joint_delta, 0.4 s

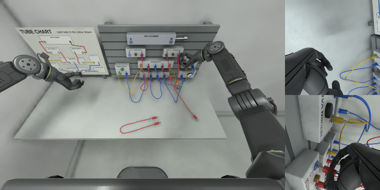R joints 64 32 -40 50 94 -71 124, 714 -215 235, 53 85 -2, -6 2 -100, 2, tips 15 28 90, 17 47 93, 5 38 53, -9 36 47, -18 35 43. L joints 80 77 -84 100 114 -57 129, 528 291 237, 42 -87 -25, 6 -25 97, 14, tips 14 -21 90, 14 -58 92, 5 -37 62, -8 -34 56, -18 -33 50. Torso joints 709. Base. Head 0 52. Camera 130 1 613, 62 0 -79, 0 -100 0

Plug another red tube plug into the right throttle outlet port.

R517485499461499495481498t502508497i500492495r500500500l500500500 L500500500500500500500501t500500501i500500500m500500500r500500500l501500499 B500500500 E500499
